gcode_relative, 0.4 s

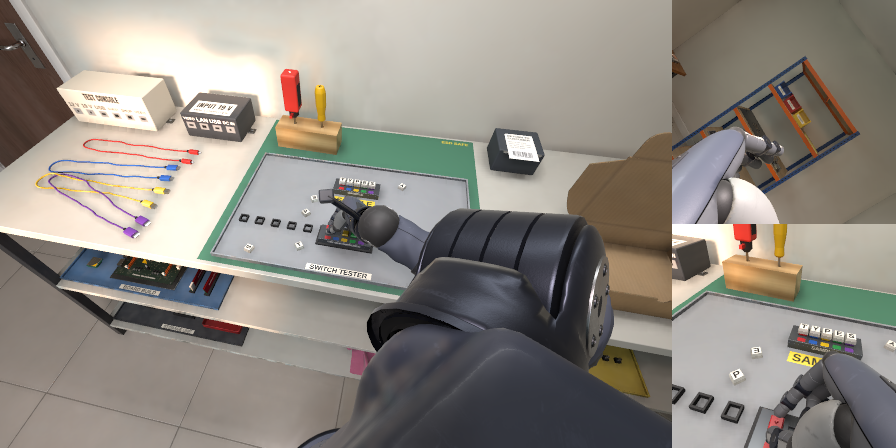R 401 -432 893, 48 21 -85, 40 -92 0, 1, tips 15 35 124, 16 59 126, 6 44 68, -10 41 60, -22 40 54. L 580 297 1396, 96 -24 13, -24 -97 -3, 96, tips 15 12 123, 21 -106 124, 4 -106 125, -13 -107 122, -28 -104 102. Base. Head -52 50. Camera 97 -60 1479, 39 -50 -77, -79 -61 0

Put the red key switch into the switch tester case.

T1 G91 G1 X0.2 Y-0.2 Z-2.1 A0.0 B0.0 C-0.5 S0.0
